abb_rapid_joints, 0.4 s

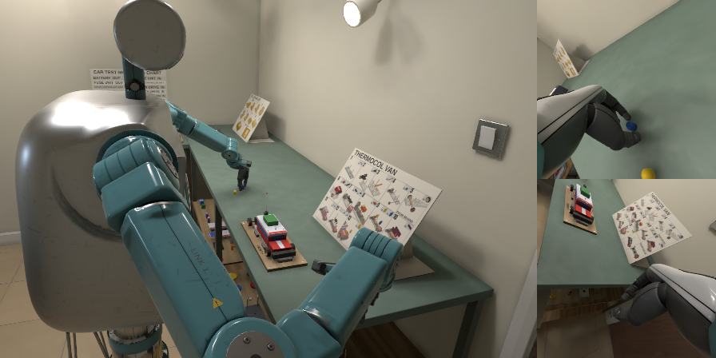R joints 33 62 -35 113 74 -60 -12, 447 -273 113, 0 0 -100, 69 72 0, 8, tips 16 30 124, 15 63 125, 7 44 75. L joints 61 76 -89 66 53 -36 73, 437 676 15, 0 0 -100, -59 -81 0, 15, tips 15 -25 124, 15 -68 125, 6 -44 74. Torso joints 363. Base. Camera 76 -756 600, 30 89 -35, 95 -30 4
T_ROB_R: MoveAbsJ [33.4,62.5,-34.6,112.6,73.6,-59.9,-11.6], vmax, fine, tool0;
T_ROB_R: g_MoveTo 8.4;
T_ROB_R: Set_thumb [15.6,30.2,124.4];
T_ROB_R: Set_index [15.3,63.4,125.4];
T_ROB_R: Set_middle [6.6,43.8,74.5];
T_ROB_L: MoveAbsJ [61.0,75.5,-88.9,65.7,53.1,-36.5,73.0], vmax, fine, tool0;
T_ROB_L: g_MoveTo 15.3;
T_ROB_L: Set_thumb [15.4,-25.3,124.2];
T_ROB_L: Set_index [15.3,-67.7,125.4];
T_ROB_L: Set_middle [6.2,-43.6,74.4];
Set_torso [363.1];
Set_base [0.0,0.0,0.0];

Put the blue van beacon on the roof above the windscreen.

T_ROB_R: MoveAbsJ [33.4,62.4,-34.7,112.6,73.6,-59.9,-11.6], vmax, fine, tool0;
T_ROB_R: g_MoveTo 8.1;
T_ROB_R: Set_thumb [15.5,30.2,124.9];
T_ROB_R: Set_index [15.7,64.1,125.2];
T_ROB_R: Set_middle [6.5,43.9,74.5];
T_ROB_L: MoveAbsJ [61.0,75.4,-88.9,65.5,53.2,-36.4,72.9], vmax, fine, tool0;
T_ROB_L: g_MoveTo 7.2;
T_ROB_L: Set_thumb [15.4,-31.3,124.2];
T_ROB_L: Set_index [15.7,-60.8,125.6];
T_ROB_L: Set_middle [6.1,-43.5,74.7];
